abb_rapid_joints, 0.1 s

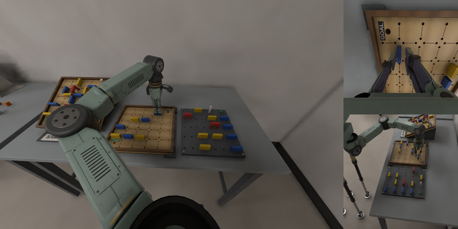R joints -57 102 82 89 78 98 57, 762 112 67, 0 0 -100, -100 0 0, 22. Torso joints 578. Base. Camera 240 5 495, 74 4 -67, 6 -100 0
MoveAbsJ [-57.2,101.7,82.0,88.5,78.2,98.2,56.8], vmax, fine, tool0;
g_MoveTo 22.2;
Set_torso [578.3];
Set_base [0.0,0.0,0.0];

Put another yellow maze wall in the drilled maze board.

MoveAbsJ [-57.2,103.1,80.2,93.6,75.8,98.7,51.2], vmax, fine, tool0;
Set_base [-0.1,-0.2,0.0];
